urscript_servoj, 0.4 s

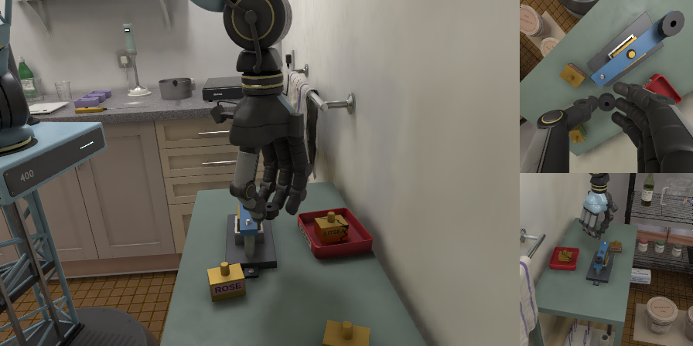R joints 28 32 21 101 -15 50 -63, 711 -137 128, 0 0 -100, 45 89 0, 27, tips 0 -26 176, 30 20 178, 0 25 179, -30 21 178. Torso joints 478. Camera 819 -663 403, -21 90 -38, 98 20 -5
servoj([0.4841, 0.5560, 0.3705, 1.7618, -0.2574, 0.8683, -1.0998])
rq_move(209)
set_thumb([0.000, -0.026, 0.176])
set_index([0.030, 0.020, 0.178])
set_middle([0.000, 0.025, 0.179])
set_ring([-0.030, 0.021, 0.178])
set_torso([0.478])

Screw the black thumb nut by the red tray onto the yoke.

servoj([0.6659, 0.5487, 0.5940, 1.8519, -0.3900, 0.8576, -1.7788])
rq_move(234)
set_thumb([0.000, -0.022, 0.175])
set_index([0.030, 0.019, 0.178])
set_middle([0.000, 0.019, 0.177])
set_ring([-0.030, 0.020, 0.178])
